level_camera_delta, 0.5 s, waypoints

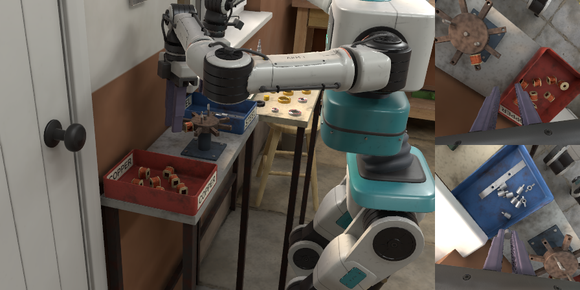R -20 494 1363, -12 99 3, 46 8 -88, 14. L -92 493 1105, -7 100 -4, 47 0 -88, 32. Base. Camera 619, 2 44 90, 100 -4 0

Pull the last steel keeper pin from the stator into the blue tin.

R535539605504500507486 L521508575497500507500 B500500500
